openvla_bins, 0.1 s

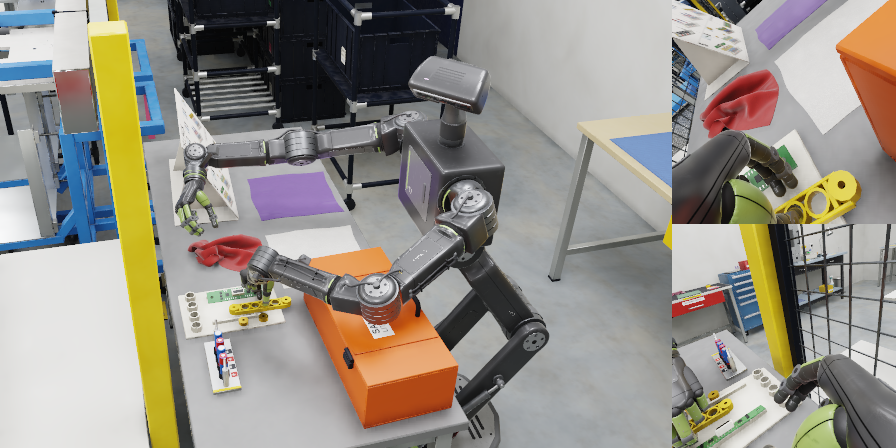R -346 8 1988, 52 85 -6, -61 32 -73, 40, tips 15 19 125, 24 74 125, 7 74 125, -10 40 66, -22 39 59. L -187 193 1930, -3 83 56, 28 54 -79, 17, tips 15 -31 124, 24 -63 126, 7 -63 125, -10 -41 63, -22 -41 57. Base. Camera 1257, 3 -83 -55

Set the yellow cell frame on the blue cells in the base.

128 128 128 128 128 128 107 128 128 128 128 128 128 128 128 128 128 128 128 128 128 128 128 128 128 128 128 128 46 128 128 128 128 128 128 128 128 128 128 128 128 128 129 128 128 128 128
